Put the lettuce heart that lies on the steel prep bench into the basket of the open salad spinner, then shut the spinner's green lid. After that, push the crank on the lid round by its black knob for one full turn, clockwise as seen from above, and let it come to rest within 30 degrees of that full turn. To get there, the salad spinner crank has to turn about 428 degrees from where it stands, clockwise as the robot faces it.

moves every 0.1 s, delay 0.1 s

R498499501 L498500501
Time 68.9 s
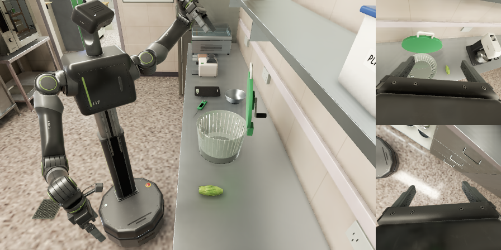C537 R420702356531595494553478418110e362681411 L528573511562568461466478408110e499578592

L499504498
L500510493
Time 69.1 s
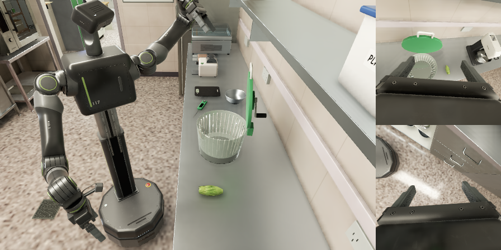C537 R420702356531595494553478418110e362681411 L528573511562568461466478408110e499578592

R499500500 L502519487500501501500
L503527482500501502500
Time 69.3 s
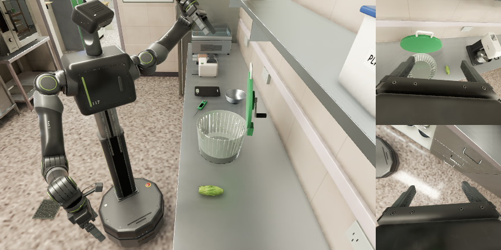C537 R420702356531595494553478418110e362681411 L528576509562568461466478408110e502579590

L505531476500501502500e539529470
L505536472500501502500e528521476
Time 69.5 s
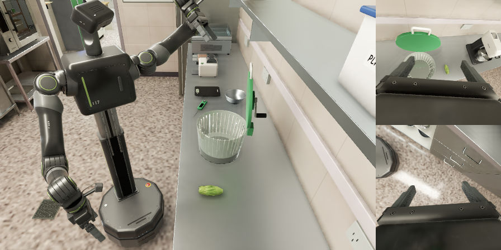C537 R420702356531595494553478418110e362681411 L529582504560569460466477409110e509584585

L503541471500501502500e521519480
L501543473e525530475
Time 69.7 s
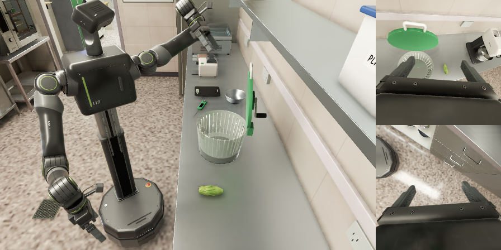C537 R421702356531595494553478418110e362680411 L531591497559570460466477409110e516589580

L502543473499501501500e528539469
L504545474498501502500e525542470
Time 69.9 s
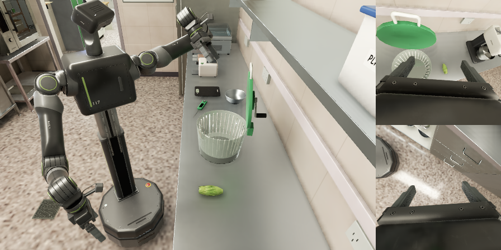C537 R420702356531595494553478418110e362681411 L532601491558571459465476409110e521595575

L505546475498501502500
L505546476498502502500
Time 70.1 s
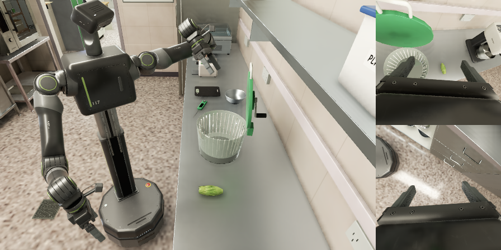C537 R420702356531595494553478418110e362681411 L533611484556571458465474410110e526603568

L504546477498502502500
L503546478497501501500
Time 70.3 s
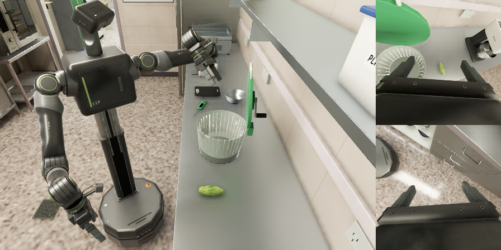C537 R420702356531595494553478418110e362681411 L535622478554571456464472411110e530614563

L502546478497501501500
L501546477497501501500
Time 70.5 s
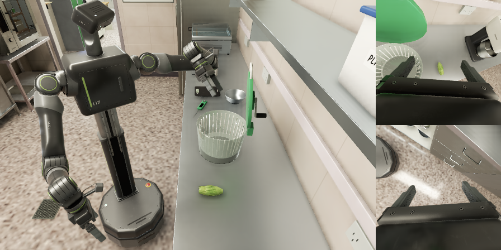C537 R420702356531595494553478418110e362681411 L535629474554571454464470412110e531626558

L501546477497501500500
L500547478497500500500
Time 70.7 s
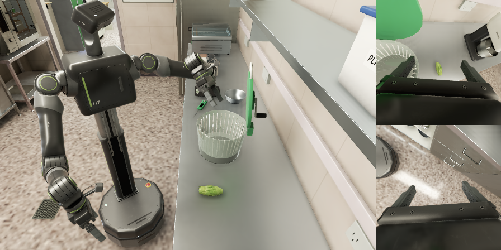C537 R420702356531595494553478418110e362681411 L536640469552570452463468413110e530642552

L498547478498499501500
L496546478499498501500
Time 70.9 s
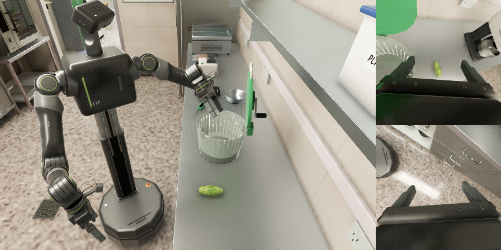C537 R420702356531595494553478418110e362681411 L537653463552569450463465414110e525657546

L495545478500497500460
L494545478502496500460
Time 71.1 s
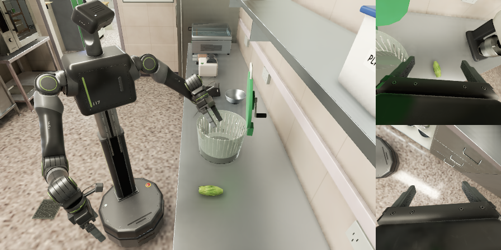C537 R420702356531595494553478418110e362681411 L536661459552570450465465413110e517672539

L493545477503495501460
L492545476505494501500
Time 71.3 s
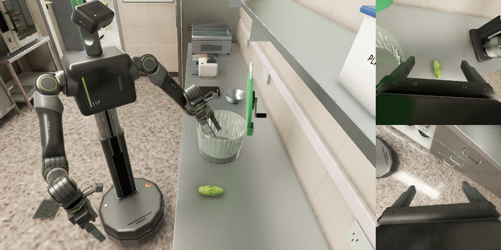C537 R420702356531595494553478418110e362681411 L535674452553571454468466411110e506684532

L492545476506493500466
L492545476506493500500
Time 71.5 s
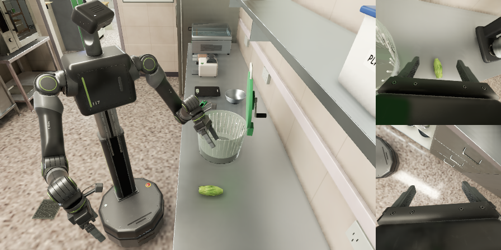C537 R420702356531595494553478418110e362681411 L534682448554573458472469409089e494693523

L492545477507493500500
L492545478507493500500
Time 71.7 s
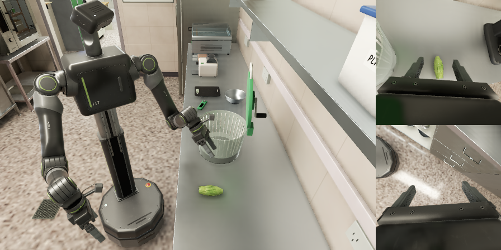C537 R420702356531595494553478418110e362681411 L532695442556576467478475406069e482697516

L493545478507494500500
L494546479507494499500
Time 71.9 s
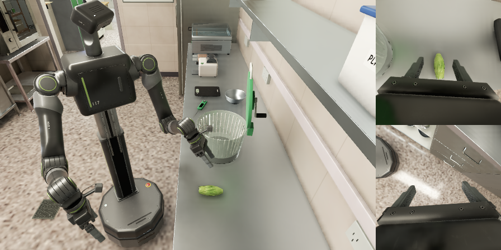C537 R420702356531595494553478418110e362681411 L530705437558578474483480403069e473699510

L495544481506494499500
L495539484504495499500
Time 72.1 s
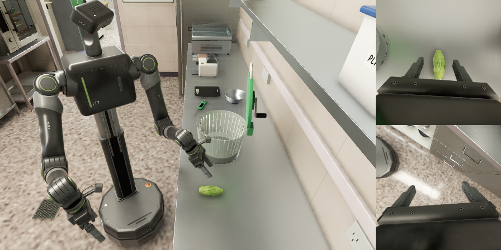C537 R420702356531595494553478418110e362681411 L529716432559579482487486402069e467699505

L497532488503497499500
L498523493503498499500
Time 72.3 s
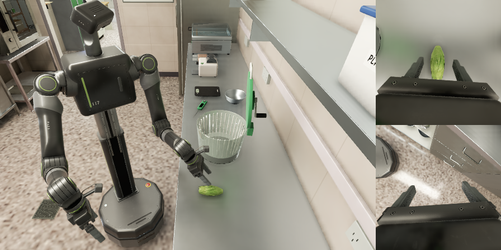C537 R420702356531595494553478418110e362681411 L528724428560579486490490401069e464699501

L498513496
L499504499
